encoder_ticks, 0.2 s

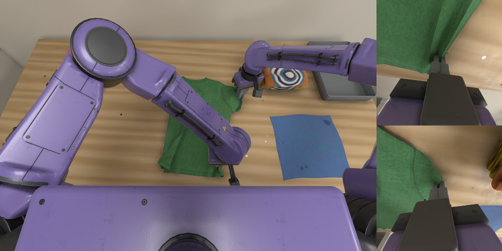R joints 103 38 51 92 -61 -69 49, 526 -213 35, 0 0 -100, 30 -95 0, 4. L joints 104 -16 58 105 -69 -61 132, 248 -110 14, 0 0 -100, 0 -100 0, 4. Torso joints 741. Base. Head 0 66. Camera 109 0 654, 41 0 -91, 0 -100 0
3215,2486,2629,3100,1354,1261,2610,4,3227,1867,2707,3248,1264,1349,3555,4,741,0,0,2048,2049,2800

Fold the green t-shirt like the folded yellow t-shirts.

3214,2486,2629,3096,1354,1261,2605,4,3224,1866,2704,3246,1261,1351,3555,4,741,0,0,2048,2049,2798
